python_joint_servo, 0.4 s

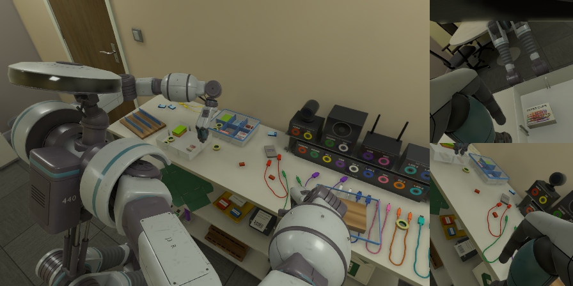R joints 86 122 -76 126 120 -38 -41, 392 -567 164, 1 -1 -100, 87 50 0, 19, tips 21 31 153, 23 86 155, 9 55 93. L joints 107 26 -87 88 117 -96 -101, 636 12 87, -1 1 -100, 96 29 0, 5, tips 21 -40 153, 24 -75 155, 9 -54 93. Torso joints 431. Base. Camera -162 -666 943, 60 46 -65, 58 -82 -5
right.servo_j([1.503, 2.138, -1.334, 2.191, 2.099, -0.655, -0.719])
right.gripper.move(0.019)
right.move_thumb(0.021, 0.031, 0.153)
right.move_index(0.023, 0.086, 0.155)
right.move_middle(0.009, 0.055, 0.093)
left.servo_j([1.874, 0.461, -1.523, 1.528, 2.044, -1.672, -1.756])
left.gripper.move(0.005)
left.move_thumb(0.021, -0.040, 0.153)
left.move_index(0.024, -0.075, 0.155)
left.move_middle(0.009, -0.054, 0.093)
torso.move(0.431)
base.move(0.000, 0.000, 0.000)

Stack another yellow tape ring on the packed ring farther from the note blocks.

right.servo_j([1.504, 2.139, -1.334, 2.192, 2.100, -0.655, -0.720])
right.move_thumb(0.022, 0.031, 0.153)
right.move_index(0.022, 0.085, 0.155)
right.move_middle(0.008, 0.055, 0.093)
left.servo_j([1.851, 0.372, -1.525, 1.404, 2.026, -1.606, -1.713])
left.gripper.move(0.004)
left.move_thumb(0.022, -0.040, 0.153)
left.move_index(0.024, -0.072, 0.155)
left.move_middle(0.008, -0.054, 0.093)
